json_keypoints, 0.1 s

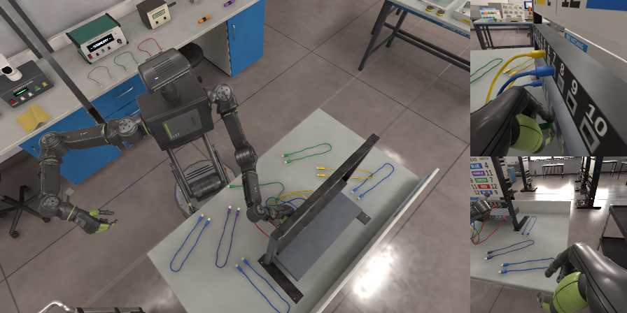R 327 -422 288, -11 63 -77, 98 18 0, 14, tips 15 26 124, 15 67 125, 6 44 74, -10 40 66, -22 39 60. L 652 268 106, 57 25 -78, 34 -94 -6, 0, tips 10 -41 123, 15 -62 128, 7 -44 64, -10 -42 57, -21 -41 52. Base. Camera 860 -54 1322, -47 17 -87, 44 90 -6
{"right": {"points": [340.4, -496.9, 380.0, 310.0, -424.7, 287.5, 343.5, -418.6, 287.5], "thumb": [14.8, 26.4, 124.0], "index": [15.3, 67.1, 124.9], "middle": [6.2, 43.9, 74.1], "ring": [-10.0, 40.2, 65.9], "little": [-21.5, 38.8, 59.9]}, "left": {"points": [583.5, 238.1, 199.7, 655.4, 258.9, 105.4, 648.6, 277.7, 106.5], "thumb": [9.9, -41.1, 122.8], "index": [14.9, -62.5, 127.5], "middle": [6.8, -43.6, 64.0], "ring": [-9.7, -41.9, 56.8], "little": [-21.4, -40.8, 51.9]}, "base": [0.0, 0.0, 0.000]}

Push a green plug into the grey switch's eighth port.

{"right": {"points": [342.3, -496.8, 379.5, 311.4, -424.6, 287.2, 345.2, -418.4, 287.1], "thumb": [14.9, 26.8, 124.0], "index": [14.7, 67.2, 124.8], "middle": [6.2, 43.7, 73.5], "ring": [-10.1, 40.2, 65.7], "little": [-21.3, 38.8, 60.0]}, "left": {"points": [590.2, 238.9, 197.8, 663.3, 257.9, 104.0, 656.9, 276.9, 105.0], "thumb": [18.6, -69.5, 108.9], "index": [23.1, -21.7, 107.3], "middle": [6.8, -45.0, 62.9], "ring": [-9.8, -42.4, 56.0], "little": [-21.2, -41.3, 51.3]}, "base": [0.1, 0.0, 0.000]}
